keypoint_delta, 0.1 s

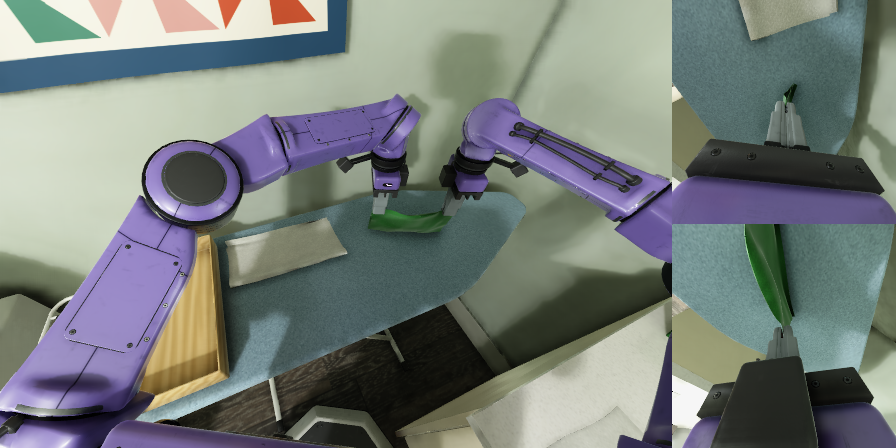R 269 419 424, 1 100 1, 5 -1 100, 2. L 103 420 430, 0 100 0, 5 0 100, 2. Base. Camera 1404, 0 74 67, 100 0 0

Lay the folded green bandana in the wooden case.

R490495451495500504502501493 L495495489504500495497500505
